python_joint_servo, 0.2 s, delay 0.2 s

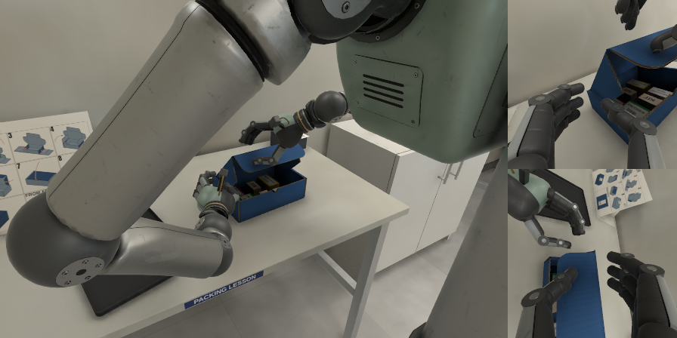R joints 30 36 -66 118 -20 -41 89, 483 64 214, 51 63 -58, 74 2 67, 45, tips 0 -32 145, 23 30 147, 0 30 147, -23 30 146. L joints 8 50 -77 99 48 4 113, 486 168 129, 90 -43 -12, -44 -84 -30, 26, tips 0 22 145, 23 -21 146, 0 -21 146, -23 -26 146. Torso joints 869. Base. Camera -190 439 577, 76 -43 -48, -48 -88 2
right.servo_j([0.532, 0.629, -1.146, 2.061, -0.353, -0.710, 1.562])
right.gripper.move(0.045)
right.move_thumb(0.000, -0.032, 0.145)
right.move_index(0.023, 0.030, 0.147)
right.move_middle(0.000, 0.030, 0.147)
right.move_ring(-0.023, 0.030, 0.146)
left.servo_j([0.144, 0.875, -1.345, 1.730, 0.844, 0.065, 1.977])
left.gripper.move(0.026)
left.move_thumb(0.000, 0.022, 0.145)
left.move_index(0.023, -0.021, 0.146)
left.move_middle(0.000, -0.021, 0.146)
left.move_ring(-0.023, -0.026, 0.146)
torso.move(0.869)
base.move(0.000, 0.000, 0.000)

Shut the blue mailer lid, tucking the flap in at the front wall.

right.servo_j([0.531, 0.628, -1.147, 2.061, -0.349, -0.710, 1.558])
right.gripper.move(0.046)
right.move_thumb(0.000, -0.033, 0.145)
right.move_index(0.023, 0.031, 0.147)
right.move_middle(0.000, 0.031, 0.147)
left.servo_j([0.484, 1.077, -1.369, 1.751, 0.229, 0.100, 2.006])
left.gripper.move(0.055)
left.move_thumb(0.000, 0.036, 0.145)
left.move_index(0.023, -0.036, 0.147)
left.move_middle(0.000, -0.035, 0.146)
left.move_ring(-0.023, -0.040, 0.146)
